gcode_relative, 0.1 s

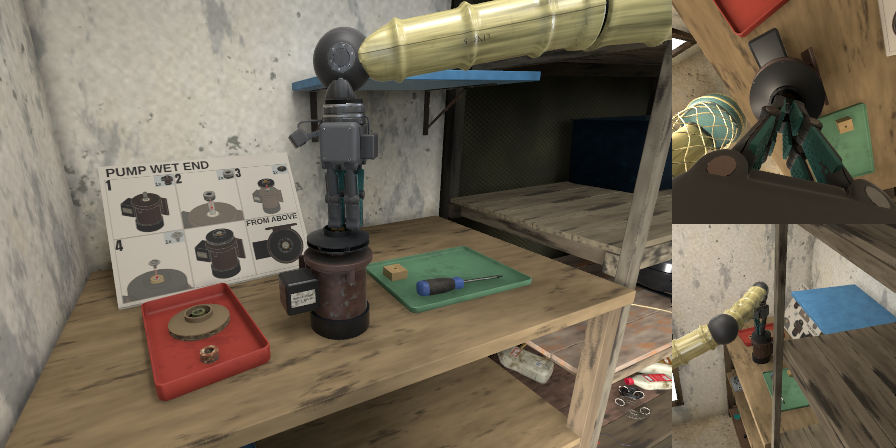R 850 -15 202, 0 1 -100, 61 -79 0, 9. Camera 392 316 365, 79 -54 -30, -57 -82 -3

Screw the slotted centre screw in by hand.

G91 G1 X-0.9 Y2.2 Z0.0 A0.0 B-0.2 C-11.2 S0.1
